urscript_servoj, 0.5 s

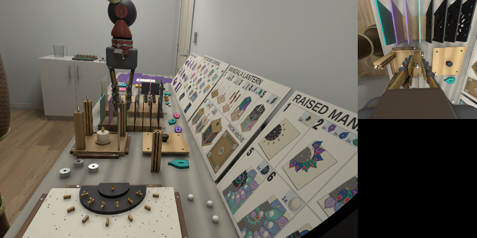R joints -21 26 39 89 0 26 -90, 540 192 130, 0 0 -100, 94 35 0, 21. Torso joints 411. Base. Camera 868 -489 359, -18 92 -34, 97 22 9
servoj([-0.3603, 0.4507, 0.6742, 1.5579, -0.0021, 0.4502, -1.5685])
rq_move(215)
set_torso([0.411])
set_base([0.000, 0.000, 0.0000])

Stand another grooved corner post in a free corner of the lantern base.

servoj([-0.3607, 0.4682, 0.6367, 1.5884, -0.0009, 0.4337, -1.5692])
rq_move(189)
set_base([0.000, 0.000, -0.0001])
